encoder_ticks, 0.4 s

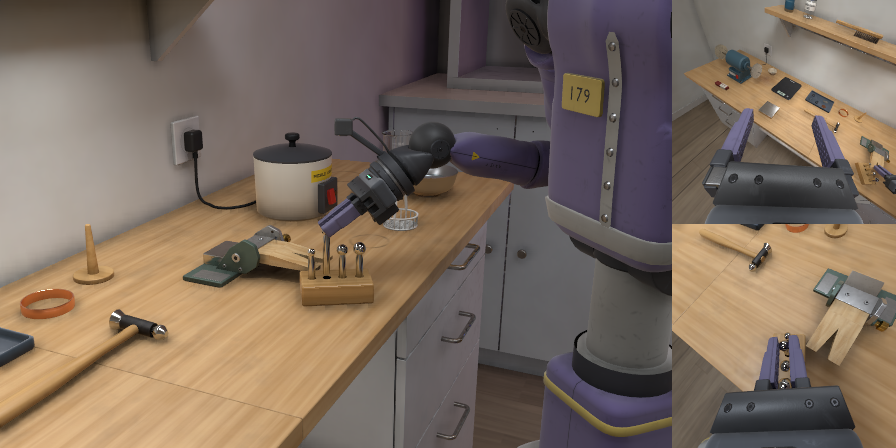R joints -30 10 20 133 -160 49 -1, 289 -266 107, 81 -10 -58, -12 -99 0, 11. L joints 25 106 12 126 87 -42 -141, 364 230 502, 93 -25 -27, -25 -97 2, 68. Torso joints 472. Camera 602 616 423, -33 -89 -32, -94 34 0
1708,2161,2275,3561,230,2608,2033,11,2338,3258,2182,3486,3033,1574,445,68,472

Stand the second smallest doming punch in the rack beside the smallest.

1706,2159,2273,3554,230,2600,2030,3,2338,3258,2182,3486,3033,1574,445,68,472
